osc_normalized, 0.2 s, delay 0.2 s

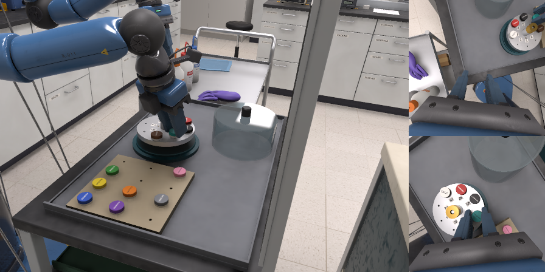R 520 -143 81, 22 28 -93, 79 -61 0, 23. L 449 133 158, 27 -22 -94, -62 -78 0, 40. Base. Camera 591 -760 417, -1 87 -50, 100 5 6

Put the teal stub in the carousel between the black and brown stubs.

[0.000, 0.000, -0.011, 0.000, 0.000, 0.000, 0.64, 0.000, 0.000, 0.000, 0.000, 0.000, 0.000, 0.16, 0.000, 0.000, 0.000]
